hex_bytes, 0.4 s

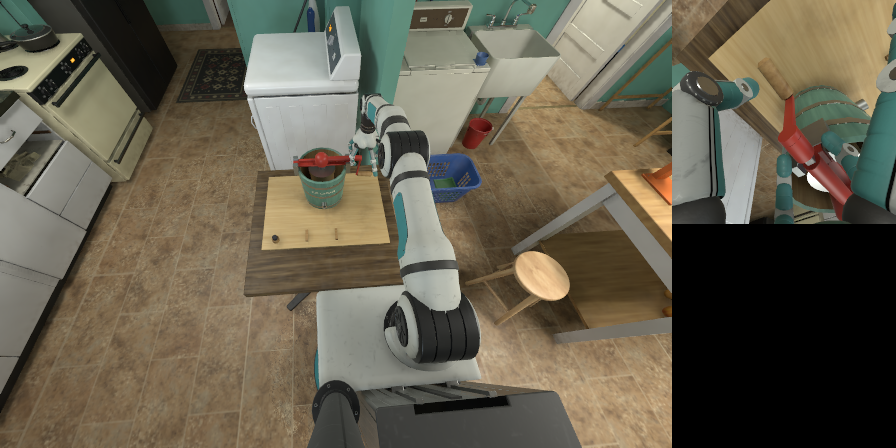R 120 779 795, -3 100 -1, -100 -3 -7, 84, tips 0 -50 147, 112 -36 129, 29 41 146, -29 40 146, -107 -35 134. Base. Camera 1039, 0 86 50, 100 0 0

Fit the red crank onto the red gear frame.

8058BD7797CC7F97FD754800800800800800800800800800800800800800800800800800800
